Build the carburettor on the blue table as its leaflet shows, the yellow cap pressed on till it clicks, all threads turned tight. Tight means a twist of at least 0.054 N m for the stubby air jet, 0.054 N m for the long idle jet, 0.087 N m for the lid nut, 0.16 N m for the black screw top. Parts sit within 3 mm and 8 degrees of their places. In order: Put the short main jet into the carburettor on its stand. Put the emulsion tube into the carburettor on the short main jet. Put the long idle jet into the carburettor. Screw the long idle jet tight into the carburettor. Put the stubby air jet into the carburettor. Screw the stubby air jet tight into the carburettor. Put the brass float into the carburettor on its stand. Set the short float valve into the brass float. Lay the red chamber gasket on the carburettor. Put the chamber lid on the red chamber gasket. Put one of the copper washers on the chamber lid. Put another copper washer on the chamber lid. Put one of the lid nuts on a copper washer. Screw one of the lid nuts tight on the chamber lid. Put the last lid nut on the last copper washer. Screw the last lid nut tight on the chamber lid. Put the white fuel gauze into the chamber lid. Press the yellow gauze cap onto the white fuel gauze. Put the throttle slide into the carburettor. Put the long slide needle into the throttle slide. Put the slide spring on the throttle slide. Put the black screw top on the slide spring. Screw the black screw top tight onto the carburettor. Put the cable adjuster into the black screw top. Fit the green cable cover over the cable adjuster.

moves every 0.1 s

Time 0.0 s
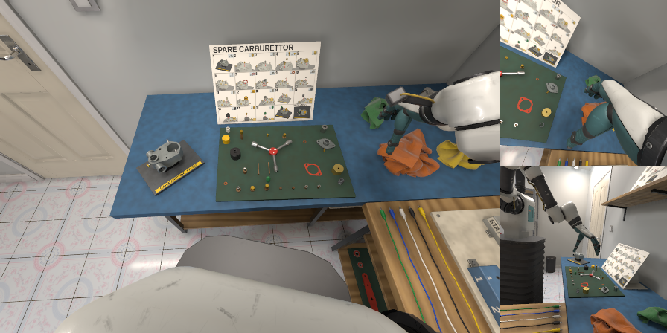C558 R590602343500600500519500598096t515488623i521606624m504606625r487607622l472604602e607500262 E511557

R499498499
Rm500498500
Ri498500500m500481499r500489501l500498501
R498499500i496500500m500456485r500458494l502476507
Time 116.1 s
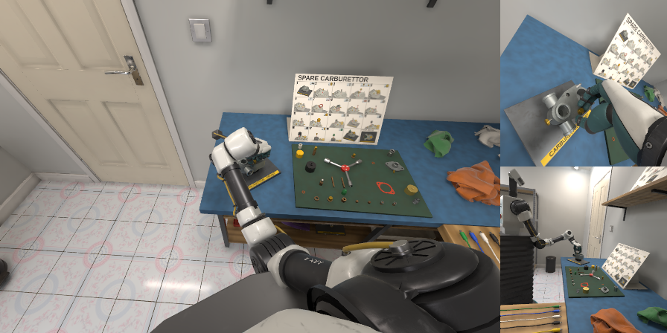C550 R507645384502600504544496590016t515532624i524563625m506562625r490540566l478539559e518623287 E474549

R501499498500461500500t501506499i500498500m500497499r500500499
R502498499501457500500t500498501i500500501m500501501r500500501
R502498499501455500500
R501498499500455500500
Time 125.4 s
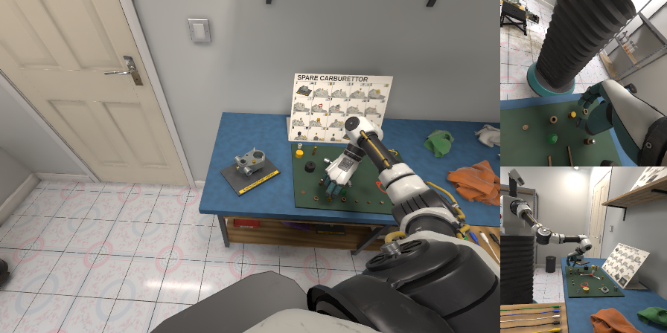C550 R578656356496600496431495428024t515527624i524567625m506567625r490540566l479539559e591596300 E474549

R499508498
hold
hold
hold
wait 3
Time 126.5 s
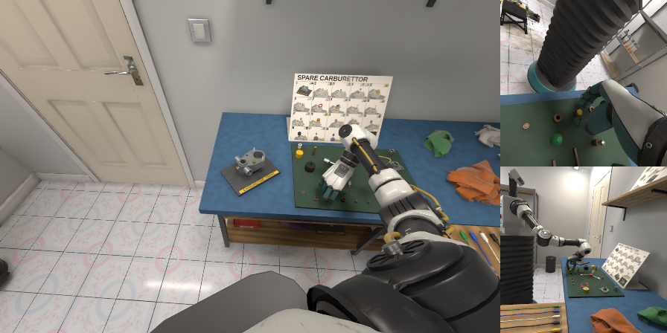C550 R577663356496600496431495428024t515527624i524567625m506567625r490540566l479539559e587600301 E474549

R499507499
hold
hold
hold
Rt500506500i500495500m500495500
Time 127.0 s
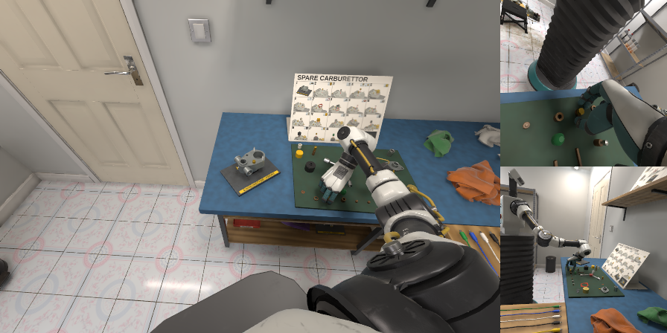C550 R577665356497600496431495428024t515527624i524567625m506567625r490540566l479539559e586601301 E474549

hold
Ri500495500m500495500
Rt500504500i500495500m500495500
Rt500504500i500495500m500495500
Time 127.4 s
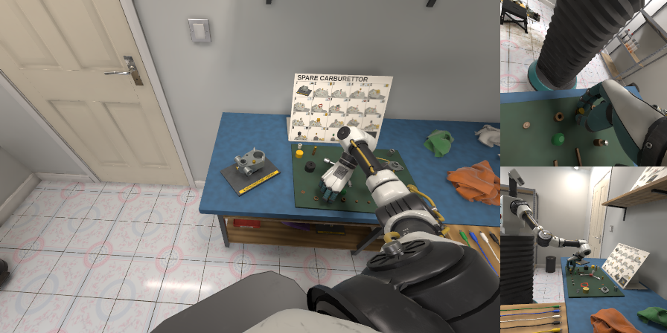C550 R577665356497600496431495428011t515534624i524560625m506560626r490540566l479539559e586601301 E474549

Rt500504500i500495500m500495500
Rt500499500i500495500m500494500
Ri499500500m500494500
Rt501505499i499498499m500499499
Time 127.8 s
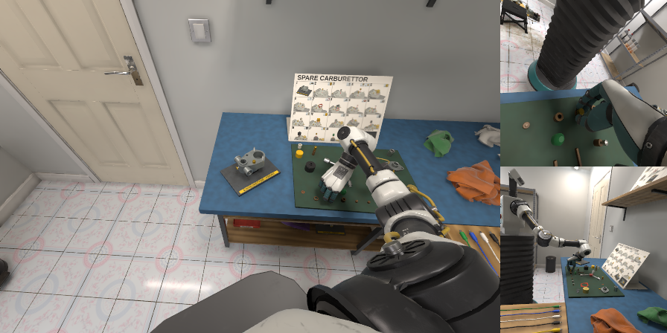C550 R577665356497600496431495428008t514532625i524557626m507555627r490540566l479539559e586601301 E474549

Rt501508498m500500498r500501498l500501498
Rt501508498i500497499m500500498r500500497l500500498
Rm500498499r500500497l500500497
Rr500500497l500500498
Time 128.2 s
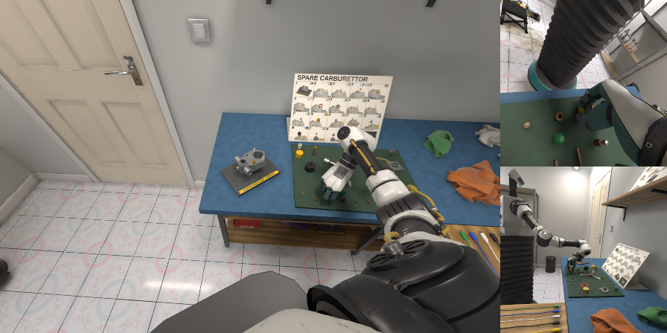C550 R578665356497600496431495428007t515535624i524558626m507557625r490540563l479539557e586601301 E474549

hold
hold
R499493499
R499487499
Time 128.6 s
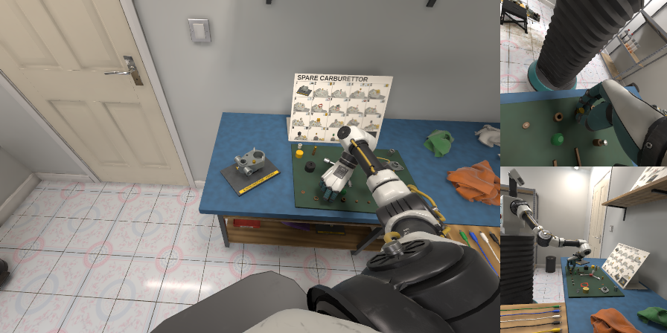C550 R577663356497600496431495428006t515535624i524558626m507556625r490540562l478540556e586601301 E474549

R499478500
R497470500500501500500
R490457504500504500500
R481448508500507500500
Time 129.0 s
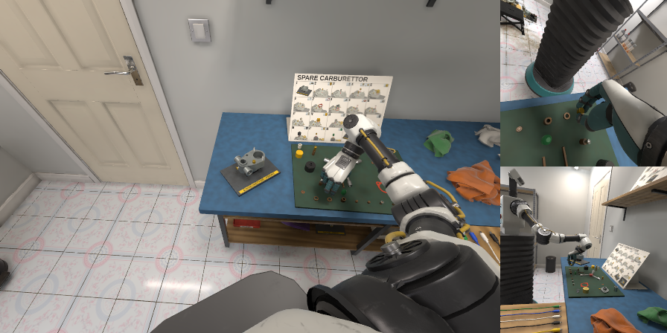C550 R575650357497600496428495430006t515535624i524558626m507556625r490540562l478540556e592596300 E474549

R466450516500511500500
R453460522500514501500
R444477526500517501500
R440489529500519500500
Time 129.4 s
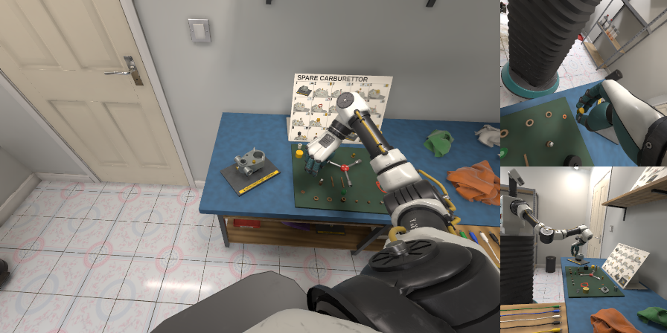C550 R556637367496600497416495447006t515535624i524558626m507556625r490540562l478540556e589594305 E474549

R438496529500520500500
R438498530500520500500
R439499529500520500500
R439498529501520500500
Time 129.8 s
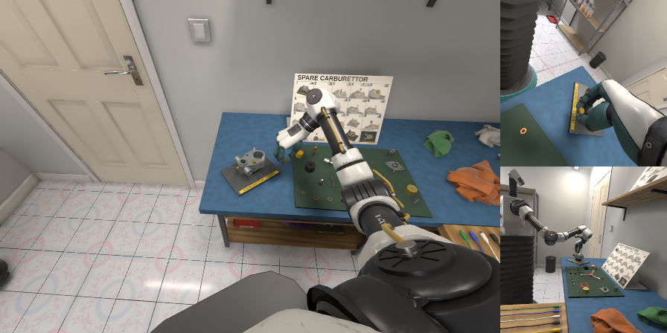C550 R531636379495600497404495473006t515535624i524558626m507556625r490540562l478540556e569602312 E474549

R439498529501520500500
R439499529501519500500
R441500527501518500500
R447501525501517500500
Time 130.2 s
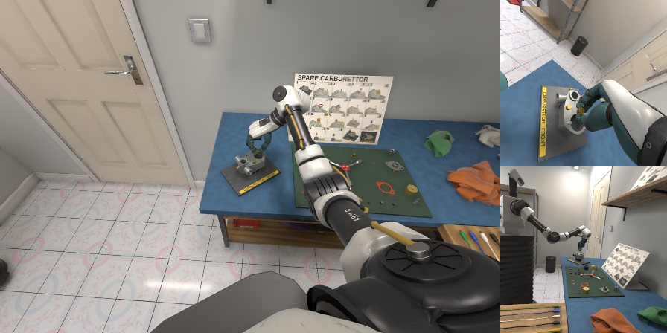C550 R507637391495600499400495499006t515535624i524558626m507556625r490540562l478540556e548603317 E474549

R464507517502512500500
R483514507502506499500
R496516501
R500513499501501500500
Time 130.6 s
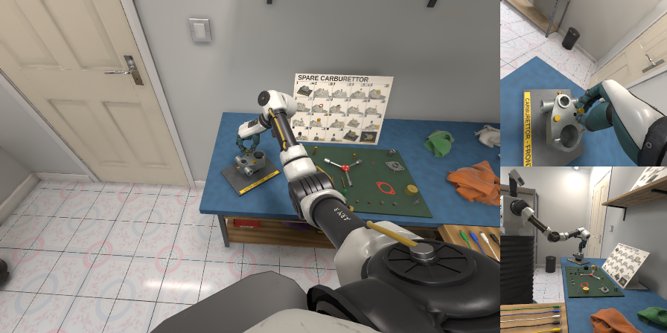C550 R500642394495600500400495507006t515535624i524558626m507556625r490540562l478540556e539603318 E474549

R500506499
hold
hold
Rt500505499i499496499r500501499l500501499
hold
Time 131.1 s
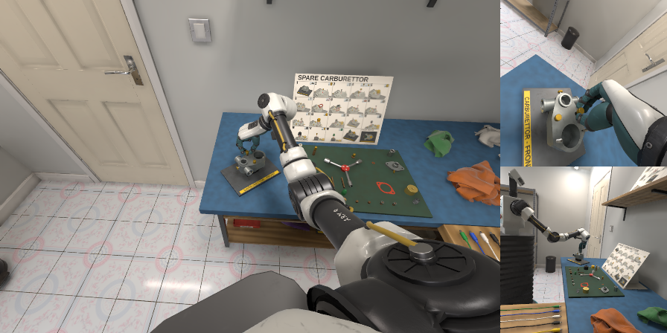C550 R500643394495600501400495507006t515535624i524558626m507556625r490540561l478540556e539604318 E474549

hold
hold
R501500499500500501500
R502503499500500502500
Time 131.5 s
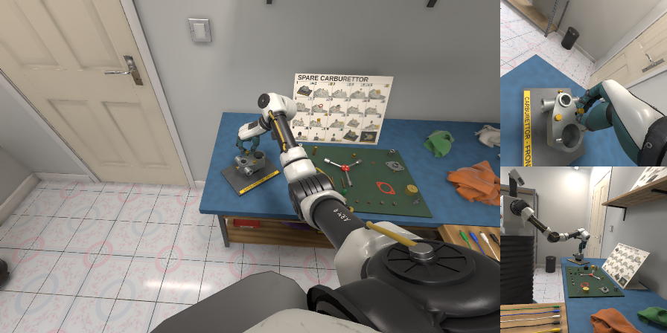C550 R500643394494600501400494507006t514535625i524557626m507556625r490541561l478540555e539604318 E474549

R502504499500500502500
R501503498
hold
hold
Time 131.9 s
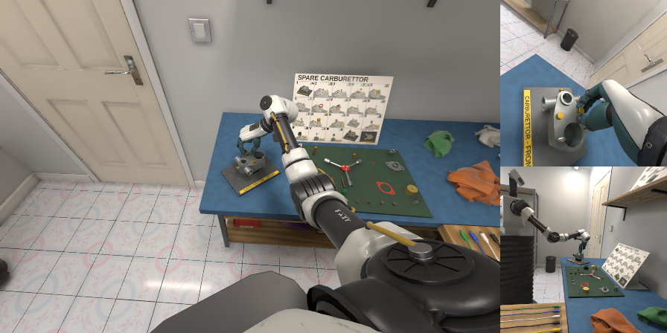C550 R500645394492600501401492507006t514536624i524558626m507557626r490541561l478540555e540604317 E474549

hold
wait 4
R499499499500500499500t502508498i499494498m499496498
R499499499500503497500t503513496i498492497m499493497r500501498l501500499
R499499498500517498500t503514495i498491496l500501498
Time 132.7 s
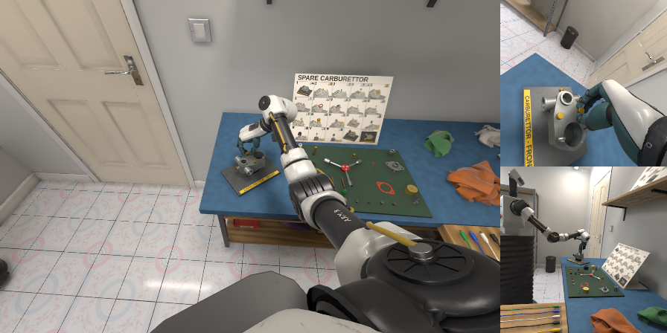C550 R500645395495600500401495511004t514537624i524558626m506555625r490542560l479541554e539604317 E474549

R499499498500533499500t503514495r500501497
R500499497500545500500i498491497l500501498
R499499498500551500500i498490497r499501498l500500498
R498498498500553500500
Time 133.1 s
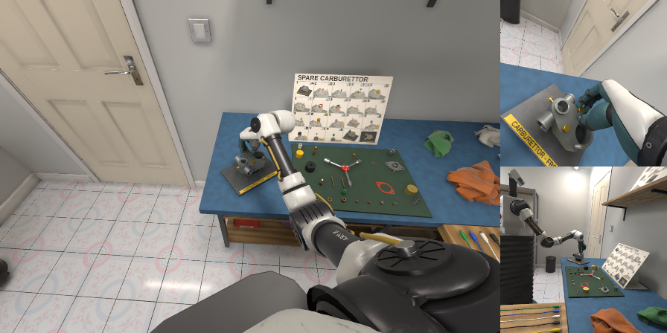C550 R500645394496600503426496567003t514538624i525558626m506554625r490543557l478542552e540616305 E474549

R497498498501554500500
R497498499501554500500
R498498499501554500500
R498498499500554499500
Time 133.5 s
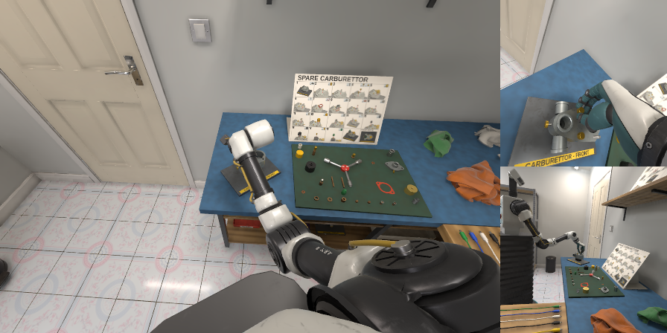C550 R500645394499600505492495600003t514537624i525557626m506554624r490543557l478541551e526621295 E474549

R497498500500554499500
R497498500500554499500
R498498500500554499500
R498498501500553499500
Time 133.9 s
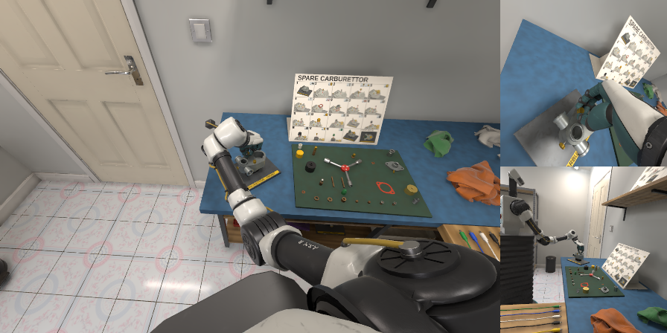C550 R500645394502600503562496578003t513537624i525556626m506553624r490543557l478541551e512615298 E474549

R498498501500552499500m500498499r500500499
R499498501501546499500
R499498501500539499500
R499498500500530500500t504508498i498495498m500498499
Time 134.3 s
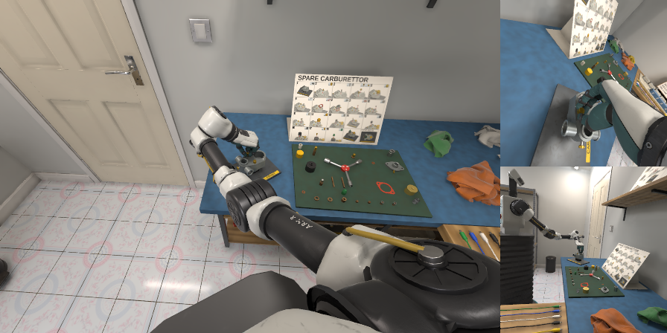C550 R500645395505600501595495529003t512537624i525556625m506554625r490543556l478541551e504599310 E474549

R500498500500517500500t501500500i500499500m500499500
Rt501498500i500502500m500501500
Rt501496500i500505500m500504500
Rt501495500i500505500m500505500
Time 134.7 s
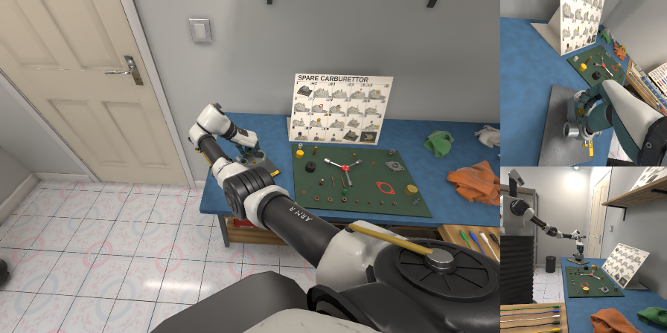C550 R500645394505600501598495520009t511534624i525559625m506557625r490543556l478541551e502593314 E474549

Rt501496500i500504500m500504500
Rt501497500
R499498498500499500500
R499498498500488500500i500501500m500501500r500500501
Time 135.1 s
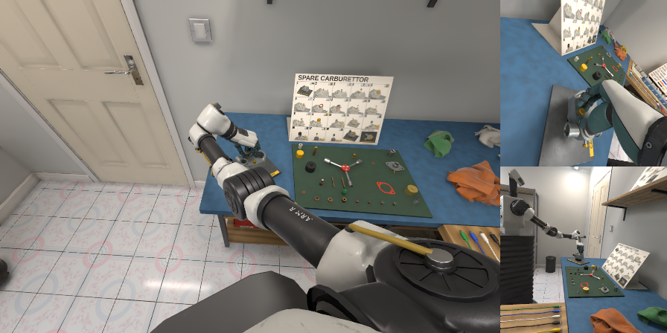C550 R500645394505600501597495522015t513531624i525562625m506560625r490543556l478541551e502593313 E474549

R500497498500476500500t501501500m500502500r500500503l501498503
R501498497500466500500i499500500r500499504l501497503
R500498498501458500500t502501500l501499505
R500499498501452500500r500497504l500500504
